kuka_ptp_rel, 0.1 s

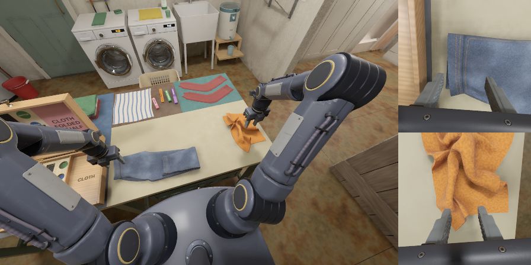R joints 21 25 -9 100 -19 48 -17, 416 -419 942, 0 0 -100, 0 -100 0, 40. L joints -3 32 -22 112 -13 34 -4, 412 297 894, 0 -1 -100, 1 -100 1, 62. Torso joints 554. Base. Head -16 56. Camera 41 -21 1556, 54 -16 -83, -28 -96 0

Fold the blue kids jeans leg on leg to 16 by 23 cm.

L: PTP_REL {A1 1.71, A2 1.34, A3 0.76, A4 0.00, A5 0.59, A6 -1.64, A7 -1.11}
